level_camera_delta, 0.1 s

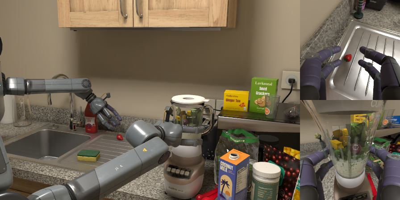R 136 365 1063, 61 20 77, 78 0 -62, 99, tips 22 -60 176, 22 58 176, -22 55 176, -22 -56 176. L -188 496 1590, 69 73 -2, -2 0 -100, 51, tips 22 36 176, 22 -35 175, -22 -35 175, -22 35 176. Camera 594, 0 22 97, 100 0 0

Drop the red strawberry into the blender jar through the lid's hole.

R500501500500500500486t500534496i500448488m500451489r500550489 L500500500500500500501t500500500i500499500m500499500r500500500
